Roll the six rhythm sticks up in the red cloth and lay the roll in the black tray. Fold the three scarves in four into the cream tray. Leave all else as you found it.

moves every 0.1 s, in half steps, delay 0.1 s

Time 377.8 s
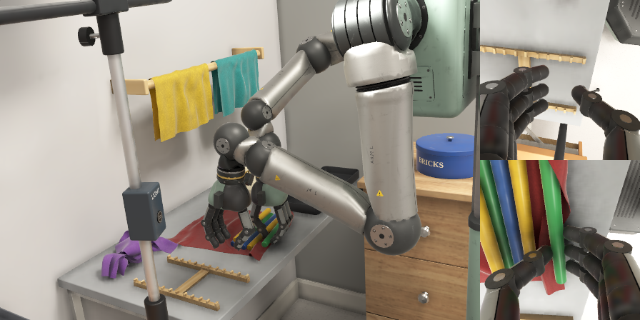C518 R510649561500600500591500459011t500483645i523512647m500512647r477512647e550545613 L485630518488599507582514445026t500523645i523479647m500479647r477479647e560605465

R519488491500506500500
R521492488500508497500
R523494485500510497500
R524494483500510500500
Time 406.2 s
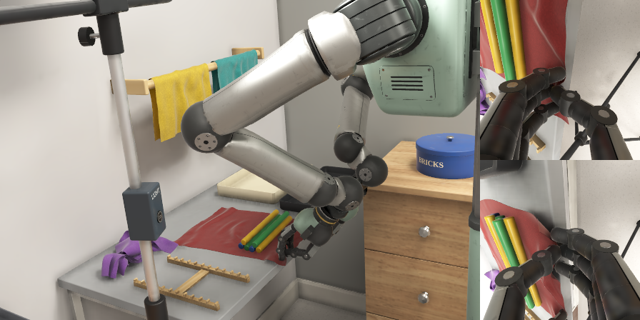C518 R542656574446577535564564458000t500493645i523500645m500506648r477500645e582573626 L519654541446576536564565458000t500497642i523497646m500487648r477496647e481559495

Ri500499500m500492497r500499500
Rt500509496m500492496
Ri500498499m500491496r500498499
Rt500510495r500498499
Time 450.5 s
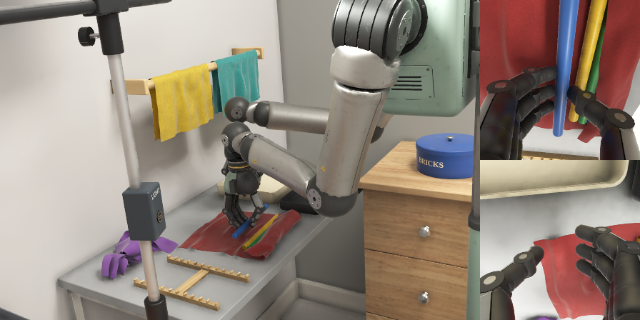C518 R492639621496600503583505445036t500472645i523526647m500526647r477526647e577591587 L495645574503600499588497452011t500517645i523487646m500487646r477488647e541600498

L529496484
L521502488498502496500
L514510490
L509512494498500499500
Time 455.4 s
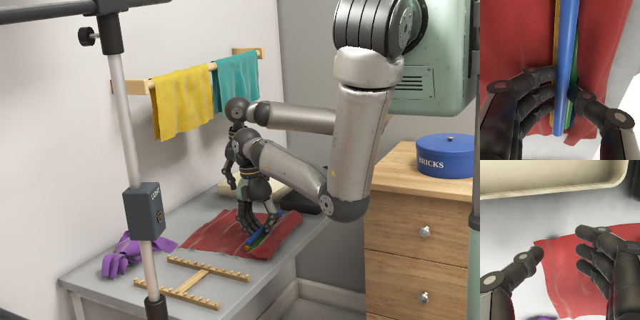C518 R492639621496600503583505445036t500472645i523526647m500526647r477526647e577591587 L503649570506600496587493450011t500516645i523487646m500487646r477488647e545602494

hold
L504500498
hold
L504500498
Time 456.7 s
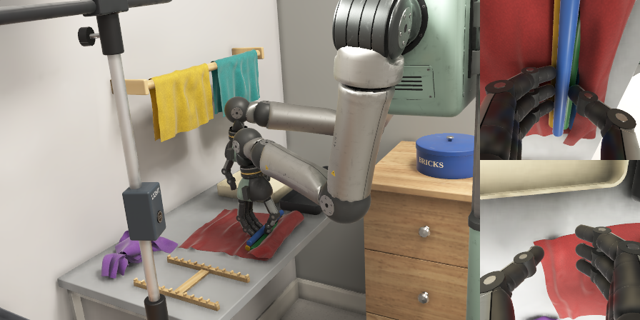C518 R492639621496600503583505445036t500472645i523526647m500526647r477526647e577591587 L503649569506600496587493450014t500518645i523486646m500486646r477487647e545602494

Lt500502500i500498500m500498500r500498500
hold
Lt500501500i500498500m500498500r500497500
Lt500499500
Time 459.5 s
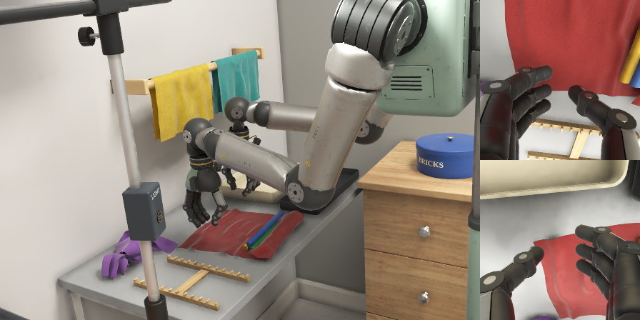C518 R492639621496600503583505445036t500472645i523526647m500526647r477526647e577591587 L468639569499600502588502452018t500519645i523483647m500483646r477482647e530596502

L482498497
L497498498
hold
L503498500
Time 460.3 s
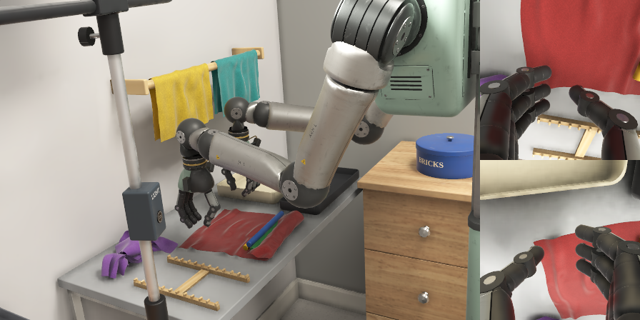C518 R492639621496600503580505441036t500472645i523526647m500526647r477526647e577591587 L464639569497600502590503457026t500522645i523479647m500479647r477479647e527595502

R490502493498528499500 L493502503500468500500i500495500m500495500
R489504492498530499500 L494500505501464498500
R489502492498532499500 L494502505501462498500
R489500492497532500500 L494502505500464500500
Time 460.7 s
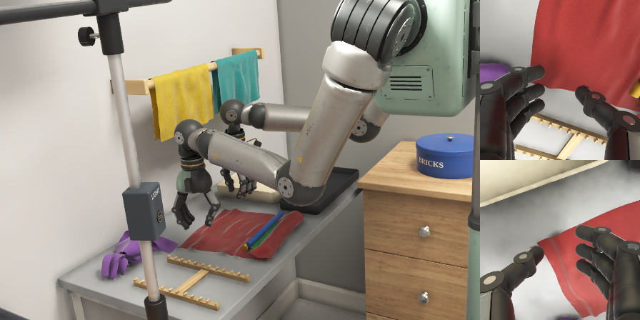C518 R489640620497600503567504426036t500472645i523526647m500526647r477526647e575590588 L463640570498600501598503479036t500527645i523474647m500474647r477475647e525594503

R489502492497532500500 L495502504500464500500
R489502492500530500500 L495500504501464498500
R489502492500530500500 L494502505501464498500
R489502492498530499500 L494502505500464500500
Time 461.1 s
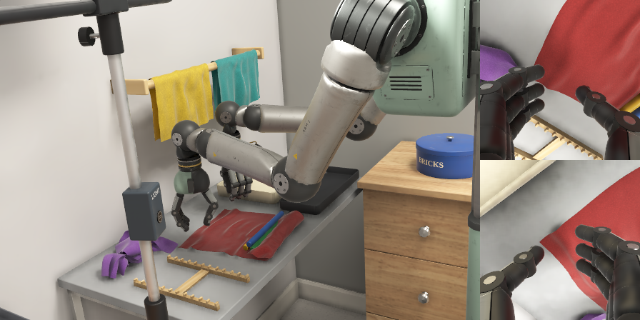C518 R486641618498600502548503412036t500472645i523526647m500526647r477526647e573588588 L461641571498600501600502507036t500528645i523474647m500474647r477474647e523593505

R490502493498530499500 L495502504500466500500
R490502493498530499500 L493502503500466500500
R489502492498532499500 L495502504500464500500
R489502492498532499500 L495502504501464498500
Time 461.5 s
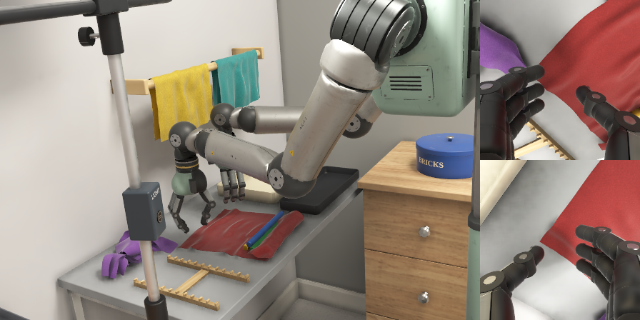C518 R483642617499600501523501403036t500472645i523526647m500526647r477526647e569586588 L459642572498600500593501537036t500528645i523474647m500474647r477474647e521590507

R490504490498530499500 L494502505501464498500
R489502492499530502500 L494502505498464499500
R489502492499530502500 L495502504498464499500
R492504494498530499500 L495502504500464500500
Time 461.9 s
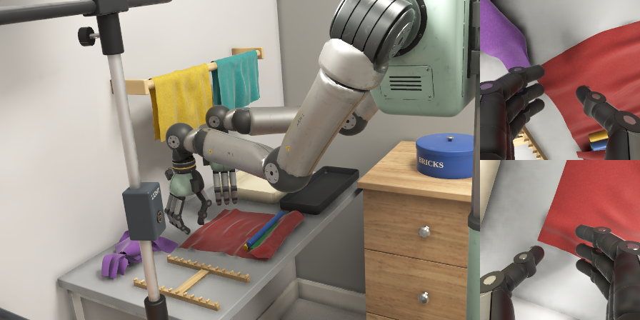C518 R480643615499600501502501400036t500472645i523526647m500526647r477526647e567584587 L457643573500600500581500558036t500528645i523474647m500474647r477474647e520589509

R492506494498530499500 L495504504500466500500
R490508493498532499500 L496508502498464499500
R492510494497532498500e470476494 L496512502498464499500
R493514495497530498500 L495514504497464500500
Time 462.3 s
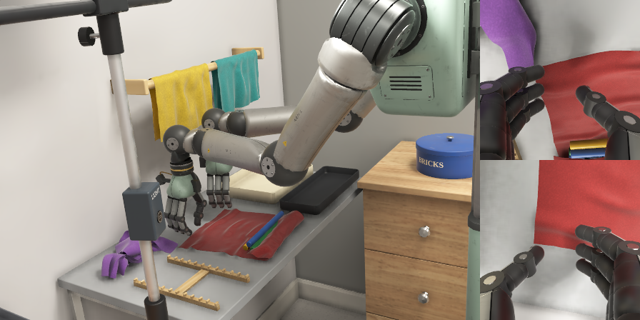C518 R478645614501600499478499402036t500472645i523526647m500526647r477526647e564581586 L456644574501600499563500578036t500528645i523474647m500474647r477474647e518586513

R493514495498530499500 L498514503496466499500
R495514497498526499500 L498512503497470500500
R497514498498522499500 L500514500498476499500
R498514496498512499500 L500514500498486499500
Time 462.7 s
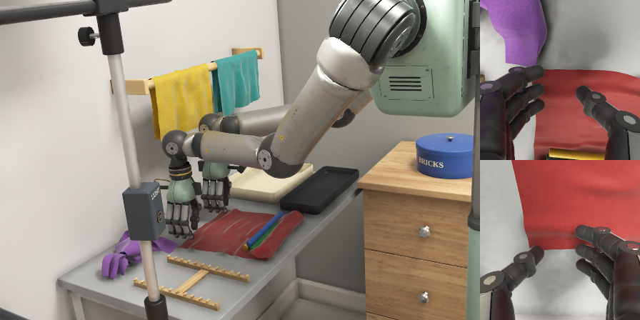C518 R476649614502600497458498409036t500472645i523526647m500526647r477526647e559577585 L455648575502600497542502591036t500528645i523474647m500474647r477474647e517583517

R500514497 L502514501
R502510501 L503512500
R503506500 L502506497
R504502498 L502502497
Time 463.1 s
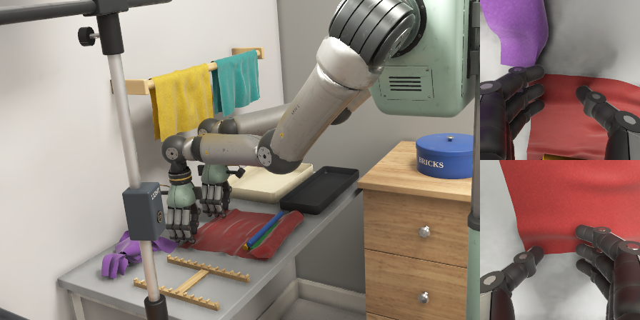C518 R476652613502600496455497411036t500472645i523526647m500526647r477526647e557575585 L455652575502600497538502592036t500528645i523474647m500474647r477474647e517582519

hold
hold
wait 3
R504498501
hold
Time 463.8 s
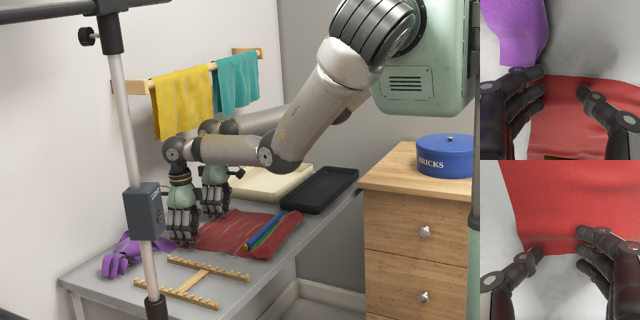C518 R476652613502600496455497411036t500472645i523526647m500526647r477526647e557575585 L455652575502600497539502592036t500528645i523474647m500474647r477474647e517582519

hold
L503496500
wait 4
L502498497
R503500500 L502502497
R503502500 L501504498
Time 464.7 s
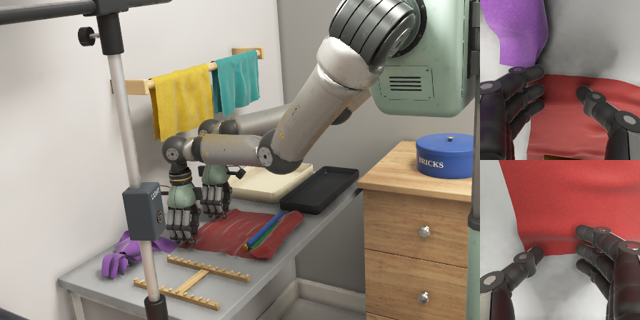C518 R476653613502600496455497411036t500472645i523526647m500526647r477526647e557575585 L455652575502600497539502592036t500528645i523474647m500474647r477474647e518582519

R504504498 L503504500
R504502498 L503502500
R504504498 L504504498
L502504497
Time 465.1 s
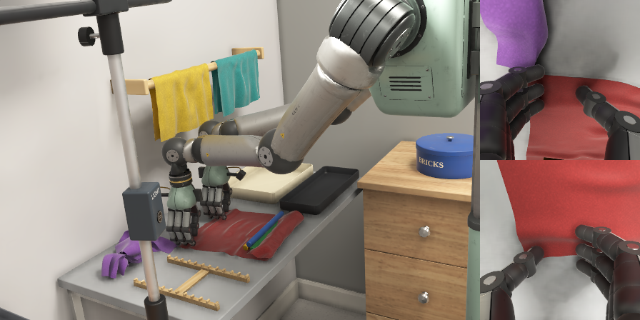C518 R476653613502600496455498411036t500472645i523526647m500526647r477526647e557575585 L455653575502600497539502592036t500527645i523474647m500474647r477474647e518582519

L502504497
R503504500
hold
Lt500501500
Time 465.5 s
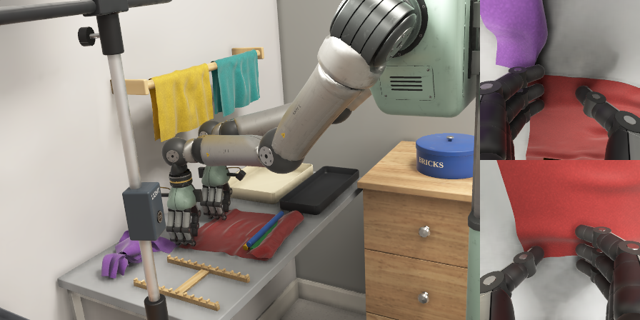C518 R476654614502600497455498411036t500472645i523526647m500526647r477526647e557575585 L455653575502600497539502592036t500527645i523474647m500474647r477474647e518582519

R504504498500500500500
hold
L502504497
hold
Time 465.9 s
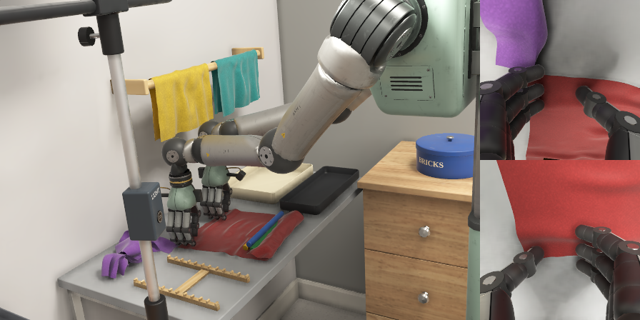C518 R476654613502600497455498411036t500472645i523526647m500526647r477526647e557575585 L455653575502600497539502592036t500528645i523474647m500474647r477474647e518582519

Rt500501500i500498500m500498500r500498500 L504504498t500499500i500501500m500501500r500502500
R504504498t500504500i500495500m500495500r500495500 L504504501t500496500i500505500m500505500r500506500
R502504494i500495500 L506506502
R501504491t500504500i500495500m500495500r500495500 L506504502t500496501i500505500m500505500r500506500
R501504491t500504500i500495500m500495500r500495500 L506504502t500496501i500505500m500505500r500506500
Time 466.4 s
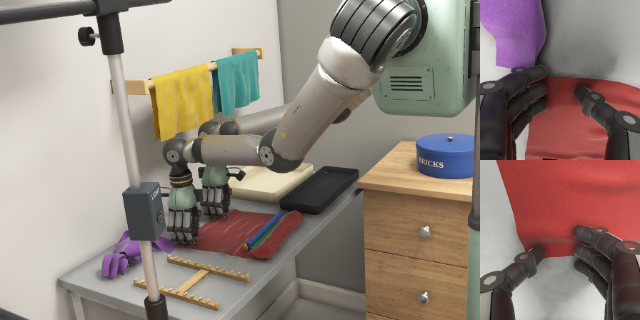C518 R476654613502600497455498411031t500474645i523522647m500522647r477523647e557575585 L455653576502600497539502592030t500525644i523477647m500477647r477479647e518582520

R501504491t500504500i500495500m500495500r500495500 L508506503t500496501i500505500m500505500r500506500
R502504490i500495500m500495500r500495500 L508506503t500496500i500505500m500505500r500506499
R502504490t500504501i500495500m500495500r500495500 L508506503t500496500i500505500m500505500r500506499
R501504491i500495500m500495500r500495500 L508504503t500496501i500505500m500505500r500506500
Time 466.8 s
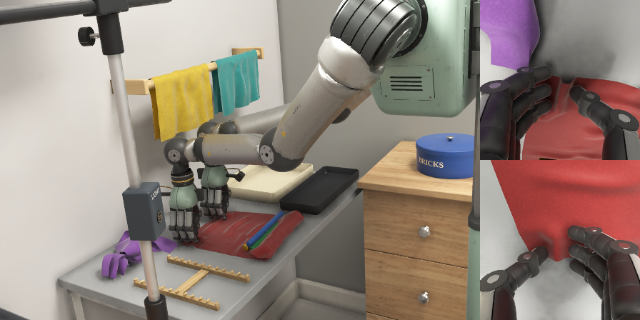C518 R475654612502600497455498411021t500478644i523517647m500517647r477517647e556574584 L456653577502600497539502592019t500520644i523483647m500483647r477485647e518581521

R501504491t500504501i500494500m500495500r500495500 L508504503i500505500m500505500
R501504491t500504500i500494500m500495500r500495500 L507506505t500497501i500505500m500505500r500505500
R502504490t500505500i500494500m500495500r500495500 L508506503t500496501i500505500m500505500r500505500
R501504491t500505500i500494500m500495500r500495500 L506506502t500497501i500505500m500505500r500505500
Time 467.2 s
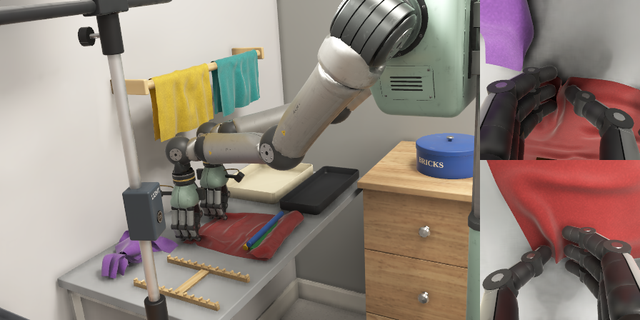C518 R475654610502600497455498411011t500482645i523511647m500511647r477511647e556574584 L457653578502600497539502592008t500514644i523488647m500488647r477491647e518580522

R502504494i500494500m500494500r500495500 L504504501t500496501i500505500m500505500r500505500
Rt500504501i500494500m500494500r500495500 Lt500496501i500505500m500505500r500506500
R504504498t500504501i500494500m500494500r500495500 Lt500496500i500505500m500505500
R504506498t500504501m500495500r500494500 L503506495t500500499i500505500m500504500
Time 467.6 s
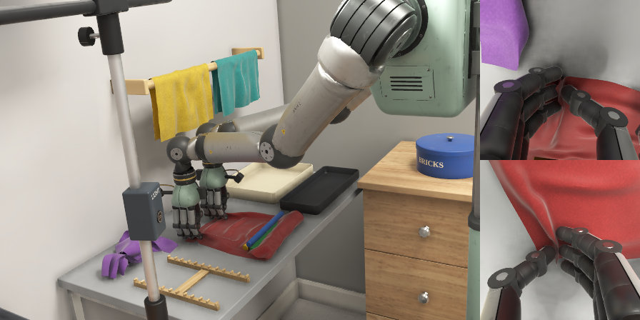C518 R474654609502600497455498411000t500487645i523503647m500505647r477505647e556574583 L457653579502600497539502592000t500510645i523494647m500492648r477498647e518580522

R504506498t500503499i500498499m500497499r500498499 Lt500498499i500501500m500503499
Rt500509496i500495498m500492497r500496498 Lt500492497i500502498m500506497r500504498
Rt500515493i500493496m500489495r500494497 L504506498t500486495i500504498m500508497r500506497
Rt500517492i500493496m500488495r500493497 Lt500483492i500506497m500510496r500508496
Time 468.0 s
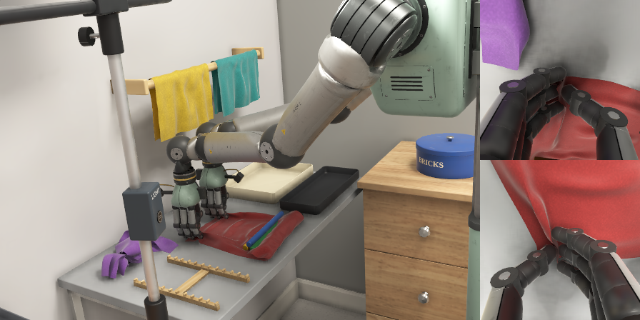C518 R474653609502600497455498411000t500487645i523499646m500505648r477501646e556574583 L457653579502600497539502592000t500510645i523497646m500493647r477500647e518580522

Lr500506497
hold
Ri500499500 Lr500502499
hold
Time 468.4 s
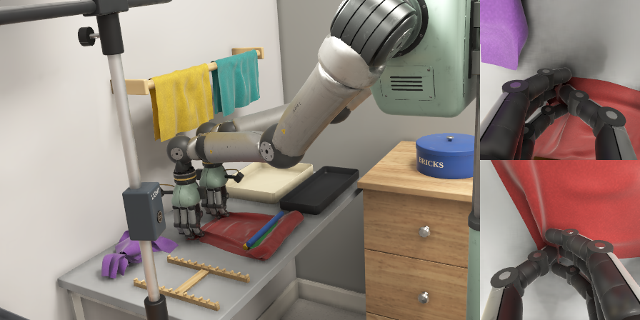C518 R474653609502600497455498411000t500488645i523493643m500505648r477495643e556574583 L457653579502600497539502592000t500508645i523503644m500491647r477506644e518580522

hold
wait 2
R507500497 L505500493500500500500
R508494496502500501500 L507496493502500501500
R511486495 L507488493503500502500
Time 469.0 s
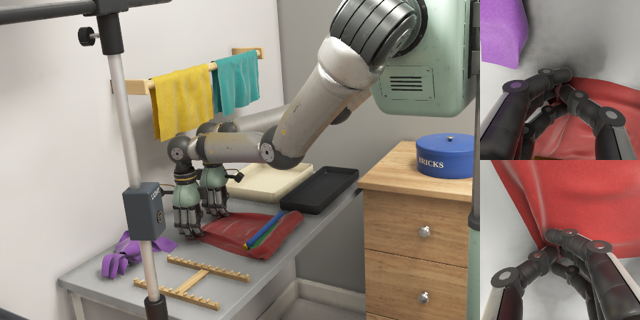C518 R475653609502600497455498411000t500489645i523493643m500506648r477494643e556575583 L457653579502600497539502592000t500508645i523503643m500491648r477506644e519580522

R513476492503500502500 L510478492503500502500
R513470492503502502500 L513474492503502502500m500513495
R515468493503502502500 L513470492503502502500
R517464493504502505500 L517466490504502505500
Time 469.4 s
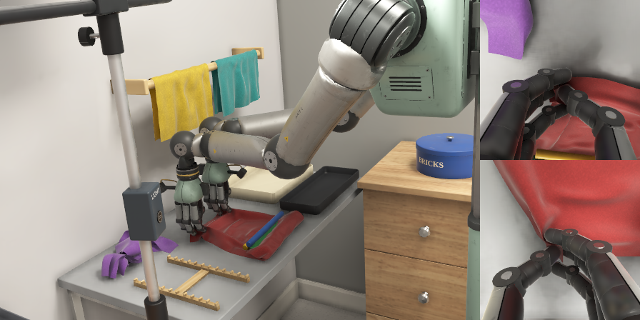C518 R477648608500600499455499411000t500491644i523493643m500508649r477494643e561580582 L459649578500600500540500592000t500507644i523503643m500490648r477507643e520584518

R522460489505502506500 L521460488504504508500
R525458488507502507500 L525458486504504508500
R526456487506502509500 L525456486504504508500
R528458485504502508500 L528458485504504508500
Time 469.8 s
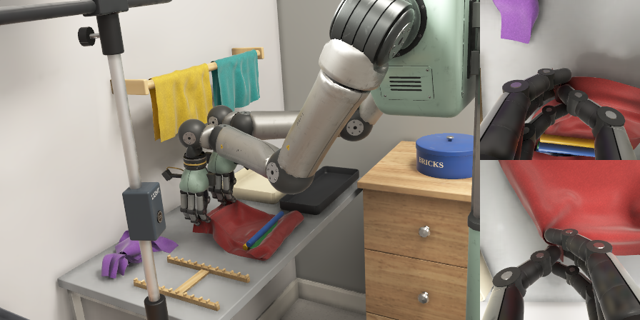C518 R481640605495600504454501411000t500492644i523493643m500508649r477494643e569587582 L464640575494600503542500591000t500507644i523503643m500490648r477507643e521590509

R532458483504502508500t500512494 L532458483505502506500
R535460481504502508500 L534458480507502507500
R538460480504502508500 L537460479506504509500
R538462480504502508500 L538462480504504508500
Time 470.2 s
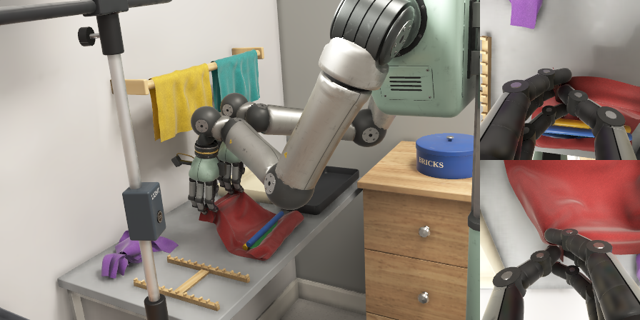C518 R489630601487599508452501412000t500492644i523493643m500508649r477494643e581593587 L471630571487599508545498590000t500507644i523503643m500490648r477507643e518594495

R539464479507500507500 L539464479504502508500
R539470479505500506500 L539468479504502508500
R539476479503502507500e532506527 L539474479504504508500
R539480479503502507500e529504528 L538480478504504505500
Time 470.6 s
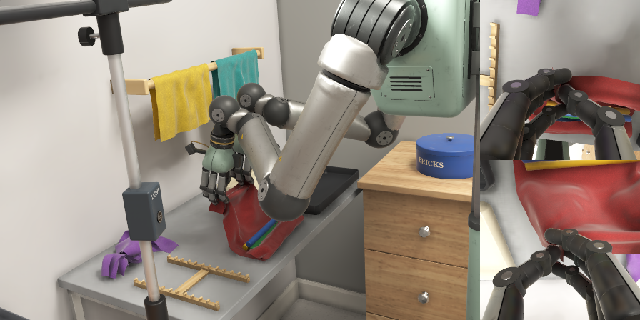C518 R497623596482598512452501413000t500492644i523493643m500508649r477494643e589596592 L479623567481597512547498588000t500507644i523503643m500490648r477507643e514594484

R539482479504502505500e530504526 L539482479504502505500
R539486479504502505500 L539486479504502505500
R537486479504500505500 L539488479504502505500
R538488478504500505500 L539488479503502507500
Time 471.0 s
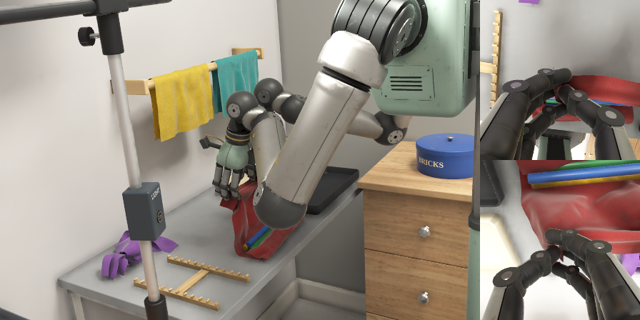C518 R505620592477596515451502413000t500492644i523493643m500508649r477494643e597597599 L488620562477596515548498588000t500507644i523503643m500490648r477507643e512593475

R539490479503502507500 L538488478503502507500
R534494483503502507500 L533492481502502504500
R528496485 L528496485
R525498486502500501500 L526498487502500501500
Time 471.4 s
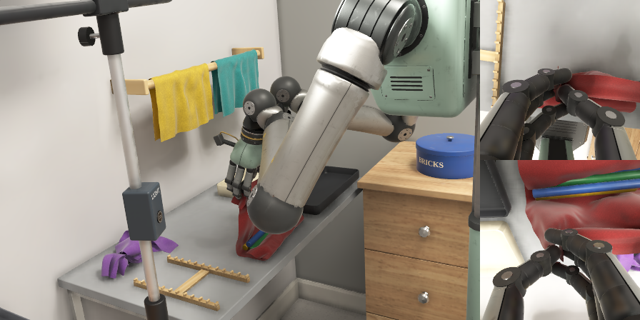C518 R511618588474595517450502413000t500492644i523493643m500508649r477494643e602597603 L494619558474595517549498587000t500507644i523503643m500490648r477507643e509592470

R524500487 L524500487
R525500486502500501500 L525502486500500503500
R525500486 L526500487
R520502489500500503500 L520500489502500501500
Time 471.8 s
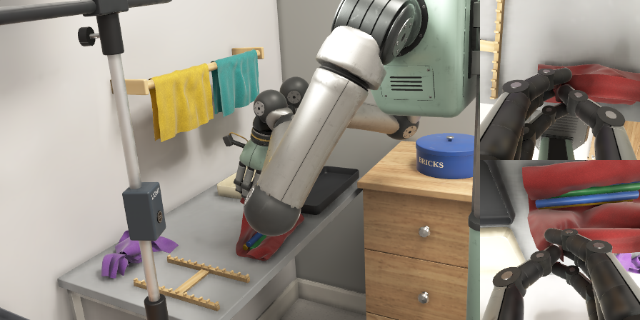C518 R517619585473595518450502414000t500492644i523493643m500508649r477494643e606596606 L499619555472594518549498587000t500507644i523503643m500490648r477507643e508591466

R515500493 L515500493502500501500
R508500496
hold
hold
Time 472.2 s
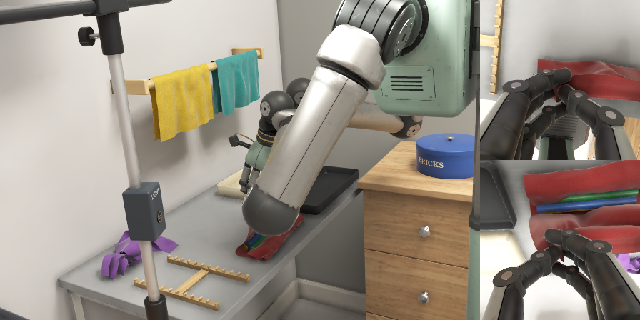C518 R519619584472594518450502414000t500492644i523493643m500508649r477494643e608596608 L501619554472594518549498587000t500507644i523503643m500490648r477507643e507590464

R503498500
hold
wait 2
R508504496 L511504495
R516508492e508496510 L517508490
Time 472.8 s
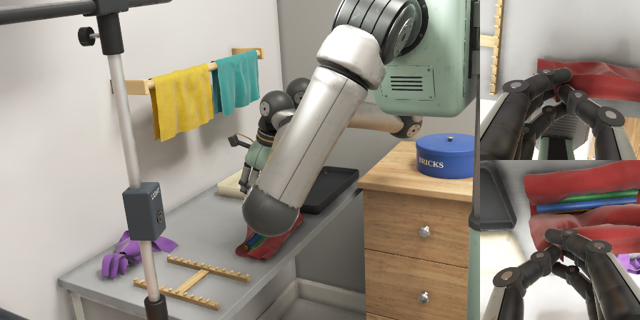C518 R519619584472594518450502414000t500492644i523493643m500508649r477494643e608596608 L501619554472594518549498587000t500507644i523503643m500490648r477507643e507590464

R525514486e514496515 L525514486
R530518482e522498511 L530518485
R534522480 L533522481
R533520481 L533520481
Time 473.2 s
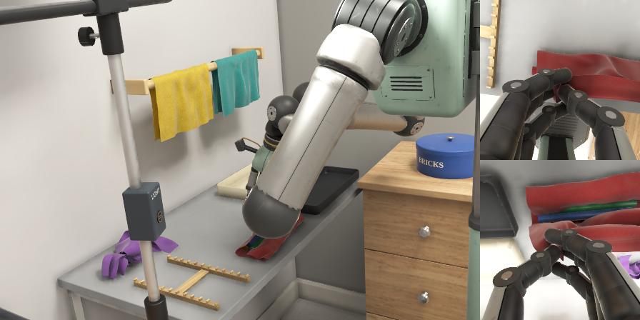C518 R524623581472594518450502414000t500492644i523493643m500508649r477494643e613595611 L507623551472594518549498587000t500507644i523503643m500490648r477507643e508589460

R533522481 L535522481
R529524484 L532524483
R528526485 L528526485
R525526486 L525526486
